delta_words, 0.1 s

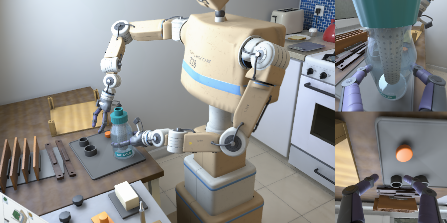R -366 712 1294, -38 89 -24, 54 0 -84, 58, tips 0 -37 146, 0 37 147. L -221 685 1133, -75 34 57, 60 1 80, 82, tips 0 51 145, 0 -48 146. Base. Camera 773, -2 45 90, 100 4 0

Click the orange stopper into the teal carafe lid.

R right 16 up 2 away 2 ccw 1 open 1t500500500i500500500 L right 0 tipaway 0 close 15t500463494i500554484
